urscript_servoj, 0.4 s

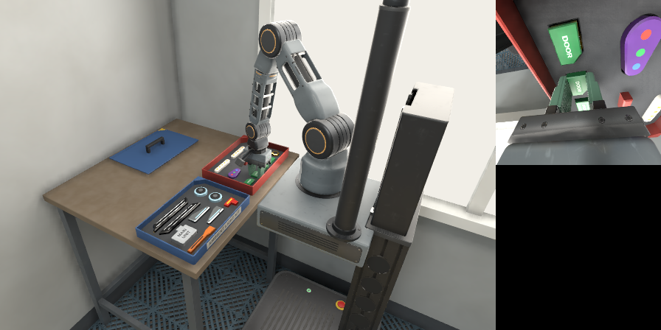R joints 22 39 133 1 8 66, 347 -117 855, 0 0 -100, 100 0 0, 27. Torso joints 587. Base. Camera -159 856 1606, 41 -73 -55, -87 -50 1
servoj([0.3882, 0.6837, 2.3153, 0.0204, 0.1398, 1.1605])
rq_move(182)
set_torso([0.587])
set_base([0.000, 0.000, 0.0000])

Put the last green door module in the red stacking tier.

servoj([0.3882, 0.6864, 2.3147, 0.0193, 0.1385, 1.1618])
rq_move(141)
set_base([0.000, 0.000, -0.0002])
